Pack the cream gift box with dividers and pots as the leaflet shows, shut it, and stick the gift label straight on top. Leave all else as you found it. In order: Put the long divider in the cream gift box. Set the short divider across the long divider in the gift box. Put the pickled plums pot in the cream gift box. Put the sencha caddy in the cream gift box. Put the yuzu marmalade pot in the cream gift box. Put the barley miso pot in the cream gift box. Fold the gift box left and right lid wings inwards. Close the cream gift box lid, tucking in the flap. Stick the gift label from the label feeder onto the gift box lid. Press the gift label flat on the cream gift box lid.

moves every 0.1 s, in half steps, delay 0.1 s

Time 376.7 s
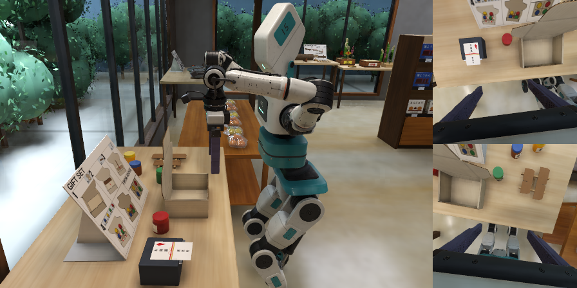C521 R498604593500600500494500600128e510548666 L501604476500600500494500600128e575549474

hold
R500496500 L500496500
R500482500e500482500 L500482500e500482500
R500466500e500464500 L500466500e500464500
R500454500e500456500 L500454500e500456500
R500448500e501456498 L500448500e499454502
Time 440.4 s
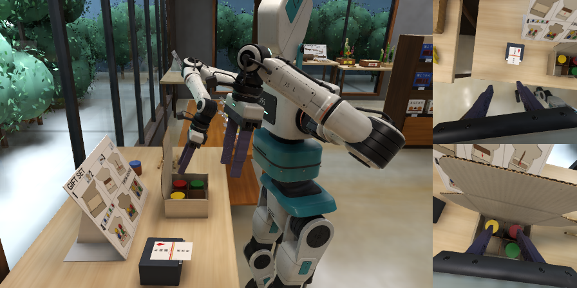C521 R468632534464593496486499599080e479547611 L511585425483598495473500596066e579553393

R476444612506484485500
R471450616506488485500
R465458618506492485500
R453470615506496485500
R439484611506498488500e544520547
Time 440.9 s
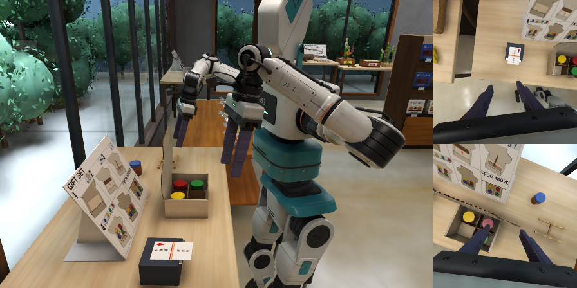C521 R460618565478597496474498597084e498551641 L511585425483598495473500596066e579553393

R419504598504502489500
R404522582504508492500
R394540559504512495500
R387554537502514496500
R386566523502516499500
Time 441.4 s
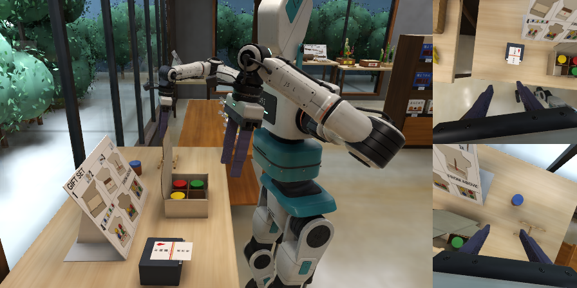C521 R435622586487599498479499598084e496554639 L511585425483598495473500596066e579553393

R393574515501518502500e446510440
R407586511500520503500
R425594508498518504500
R451586505498512504500
R472564504500508503500
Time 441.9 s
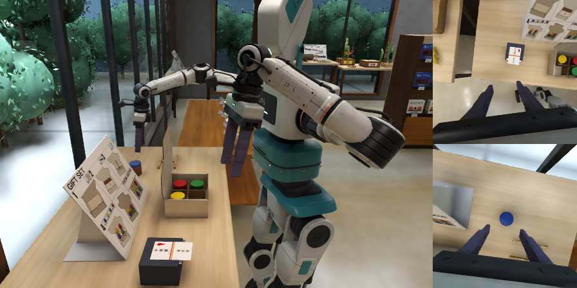C521 R411645589488599499495500600084e483562625 L511585425483598495473500596066e579553393

R487534503
R496512501
hold
hold
R497516500
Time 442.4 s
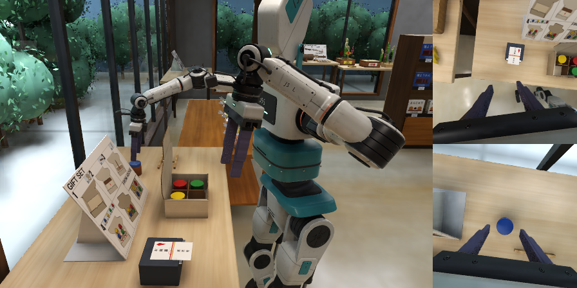C521 R408651590487599499497500600084e482564623 L511585425483598495473500596066e579553393

R494534499
R494544499
R493546498
R494540499
R494532499501500502465
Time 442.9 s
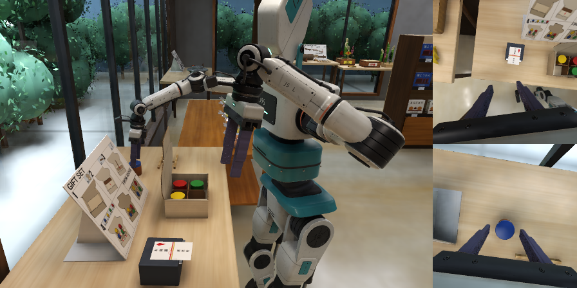C521 R407661589487599499497500600084e480570620 L511585425483598495473500596066e579553393

R497518500
hold
hold
hold
hold
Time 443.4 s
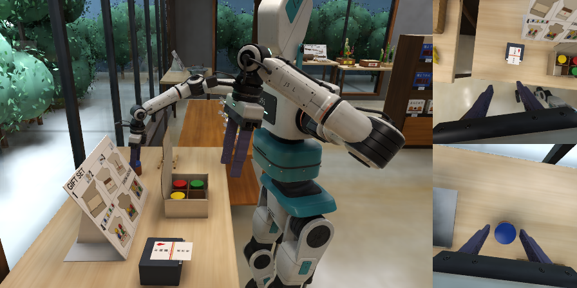C521 R406664589486599500497500600084e480571619 L511585425483598495473500596066e579553393

hold
hold
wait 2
R500496500
R502476499500500500490
R507446499
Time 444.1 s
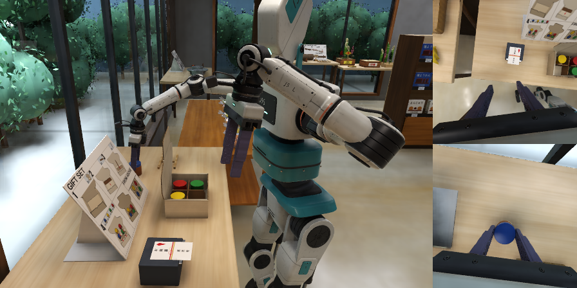C521 R407664589486599500497500600057e480570619 L511585425483598495473500596066e579553393

R523418497
R542400495e525446542
R559398492e535446549
R570402489e541456549
R579408487e540468545
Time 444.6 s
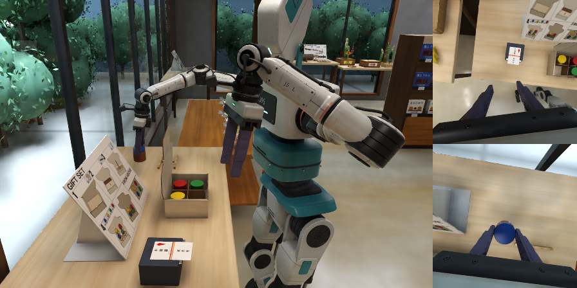C521 R417639588485599500497500600057e488557632 L511585425483598495473500596066e579553393

R583412483e538474539
R584414478e536476533
R585416472e532474525
R589424464
R588432454
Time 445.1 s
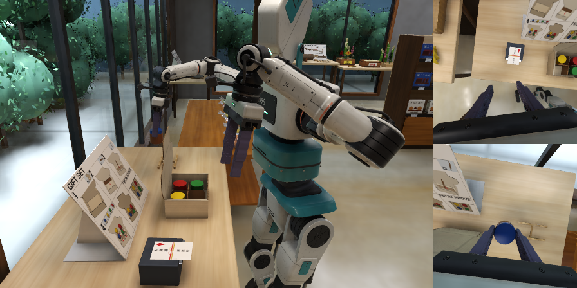C521 R440616582485599500498500600057e498550640 L511585425483598495473500596066e579553393

R587442443
R586456428
R579478413e478462462
R572500404e467460445
R563520398e459464431
